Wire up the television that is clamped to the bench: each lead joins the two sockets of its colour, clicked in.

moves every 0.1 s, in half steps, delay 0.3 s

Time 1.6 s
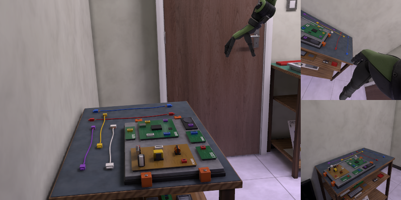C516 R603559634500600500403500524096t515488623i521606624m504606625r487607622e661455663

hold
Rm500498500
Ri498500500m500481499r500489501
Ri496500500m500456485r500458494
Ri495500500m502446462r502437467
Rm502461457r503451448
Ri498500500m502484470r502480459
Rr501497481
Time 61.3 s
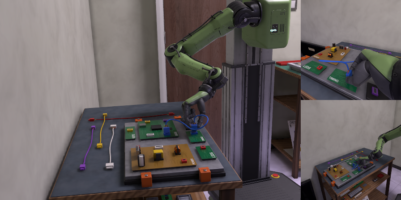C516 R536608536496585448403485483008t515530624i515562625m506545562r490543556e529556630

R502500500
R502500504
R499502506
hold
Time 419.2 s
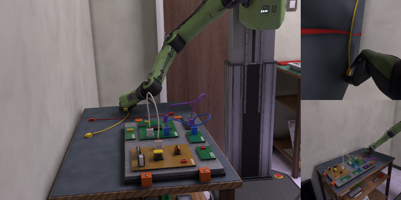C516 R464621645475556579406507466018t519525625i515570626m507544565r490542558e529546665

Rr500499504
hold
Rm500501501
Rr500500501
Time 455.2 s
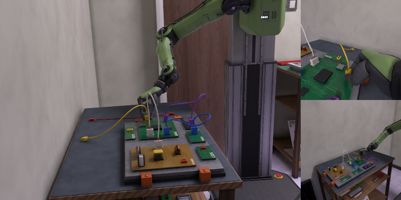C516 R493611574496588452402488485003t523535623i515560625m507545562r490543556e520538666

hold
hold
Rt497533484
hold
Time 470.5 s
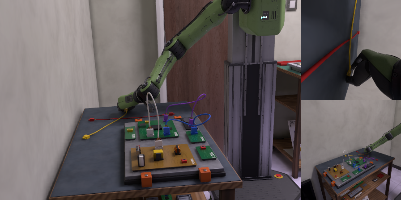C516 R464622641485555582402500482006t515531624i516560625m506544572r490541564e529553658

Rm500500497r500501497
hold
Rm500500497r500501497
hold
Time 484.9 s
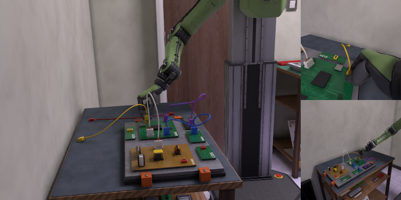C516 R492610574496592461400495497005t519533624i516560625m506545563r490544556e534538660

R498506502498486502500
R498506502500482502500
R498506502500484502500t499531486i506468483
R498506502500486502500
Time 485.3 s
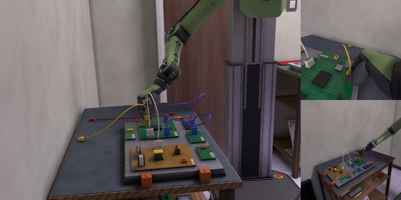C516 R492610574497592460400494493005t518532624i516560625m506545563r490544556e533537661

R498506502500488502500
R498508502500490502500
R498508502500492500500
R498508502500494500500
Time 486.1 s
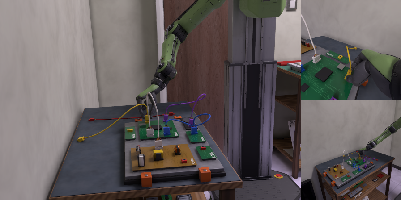C516 R492610574502591458403491477005t516532624i517560625m506545563r490544556e531534664

R498500500500512498500t500526490i504473487
R500500500498516496500t500525490i504474488
R500500500498520496500t500524491i504475489
R500500500498522496500t501523491i503476489
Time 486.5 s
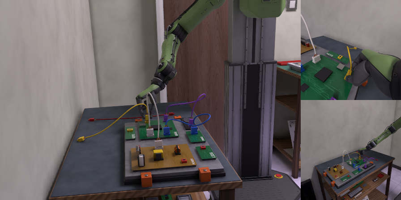C516 R492609574501591459403491478005t516532624i516560625m506545563r490544556e531534664

R500500498498516496500t502523492i503477490
Rt503522492
hold
R498502502t504522492i504478491
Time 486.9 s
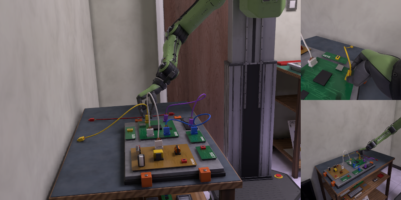C516 R492609574498590457400495493005t513532624i519559625m506545563r490544556e533536662

Rt504522492
hold
hold
R500502500500506500500t504523492i504477490
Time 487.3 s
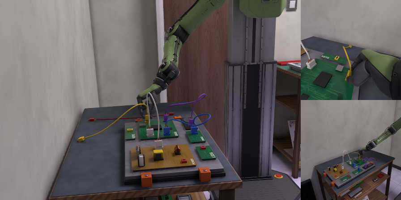C516 R492609574498590457400495494006t513532624i516559625m506545563r490544556e533536662

R500500498500512498500
R500502496500516498500
R502502496500514498500
R500502498500506498500
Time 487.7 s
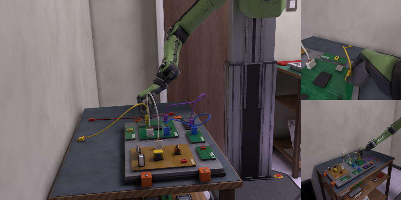C516 R492609574497590457400496497006t514532624i516560625m506545563r490544556e533537661

R500502498500496500500
R500504500500490502500
R500504500500490502500
R500504500500498500500
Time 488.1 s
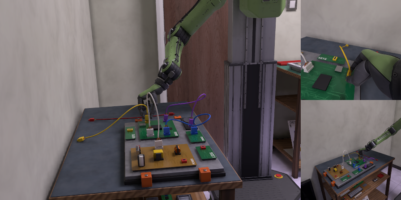C516 R492609574496590457400497504006t514532624i516560625m506545563r490544556e534538660

R498504500500508498500
R500506500500514498500
R500506500500512498500
R500506500500502500500
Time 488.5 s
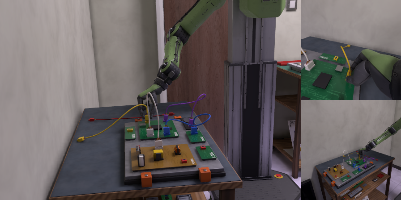C516 R492609574497590457400496500006t515532624i516559625m506545563r490544556e534537661

R500506500500490500500
R498506500500486502500
R498506502500488502500
R498508502500496500500
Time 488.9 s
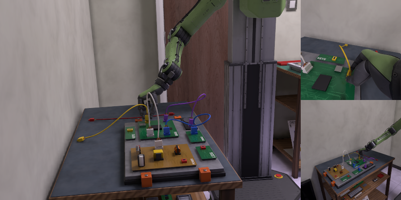C516 R492609574495590457400498506006t515532624i516560625m506545563r490544556e535538660

R500508500502504498500
R500508500502506498500
hold
hold
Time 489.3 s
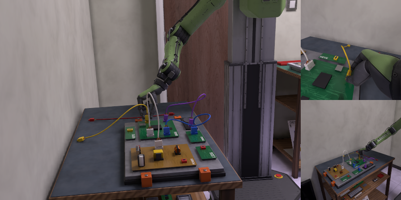C516 R492610574497590456400497500006t515532624i516559625m506545563r490544556e534537661

R500506500
R498504500500498500500
R498502500i504478491
R498500498498494500500
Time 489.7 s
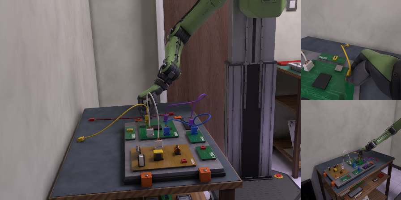C516 R492610574496590457400497502006t515532624i516560625m506545563r490544556e534538660

R496498498498492502500
R496500496498490502500t504522492
R499500494498490500500
R502500498498492500500t509521492i496478490
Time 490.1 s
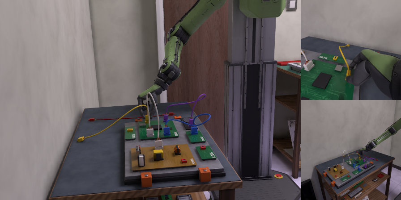C516 R492609574497590456400497499005t514532624i523559625m506545563r490544556e533537661

R504500502
R501502506500504500500t511521493
R497502506502510500500
R498502500502512498500
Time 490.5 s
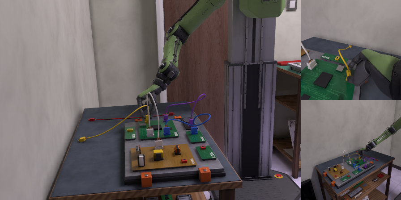C516 R492609574500589455400496493004t512533623i522559626m506545563r490544556e533536662

R499502494502512498500i500478491
R501502490502508500500
R501502492502502500500
R500502496500496500500t502523491i497477489
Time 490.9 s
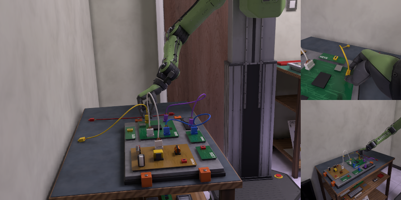C516 R492609574497590456400497500006t519531624i520559626m506545563r490544556e534537661

R500500502498490502500
R499500506498488502500
R497502508498488502500t505522492
R498502502
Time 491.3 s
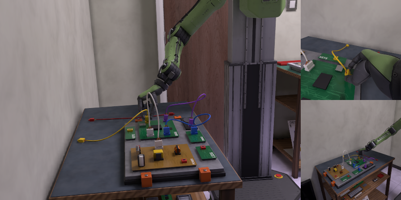C516 R492610573497590457400497501006t519532624i523559626m506545563r490544556e534538660

R496502498498498500500
R499502494500506500500
R501502494502508500500
R500502496500500500500
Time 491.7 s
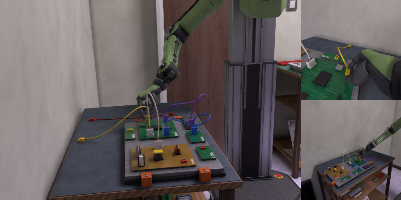C516 R492610574500589455400496493006t520531624i523559626m506545563r490544556e533536662

R496502500498490502500
R496502502496484502500
R500502502496484502500
R504502500500498500500t504523492
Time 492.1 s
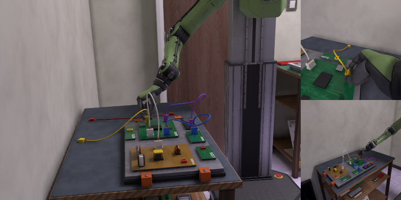C516 R492610573499589455400496495006t520531624i522559625m506545563r490544556e533537662

R506502501504514498500
R506502499506526497500
R504502498508530497500t503524491
R502504498506524497500
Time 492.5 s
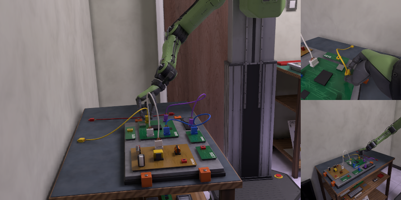C516 R492610574501589454401496489006t521531625i522559625m506545563r490544556e533536663

R498504500502512498500
R494504501498492502500
R492504503494476503500
R496504502494472503500
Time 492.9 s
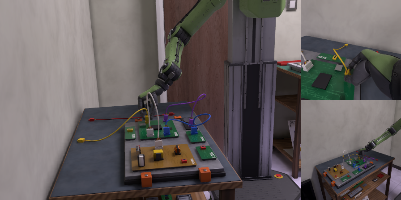C516 R492610574495591458400498507006t521531624i523559626m506545563r490544556e535539659

R500504502496476502500
R502504500500494500500
R502504498502510498500t500523492
hold
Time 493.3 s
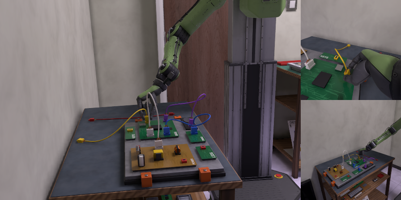C516 R492610574500589455400496492006t523531624i522559625m506545563r490544556e533536663

hold
R500504500502502500500
hold
hold
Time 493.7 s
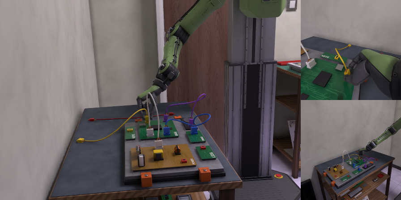C516 R492610574499589455400497495006t523531624i522559625m506545563r490544556e533537662

R500504502t500522492i497479491
R500504504t500520493i497481492
R500504504506498503500t500518494i499483493
R500502504513496506500t497516495i502487495
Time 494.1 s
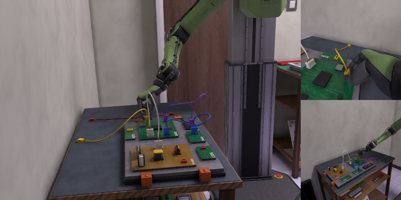C516 R492610574499590456400496495006t523531624i522559625m506545563r490544556e533537662

R502500502521496508500t495515495
R502500500525498509500
R500502500517498506500t494514496
Rt493513496
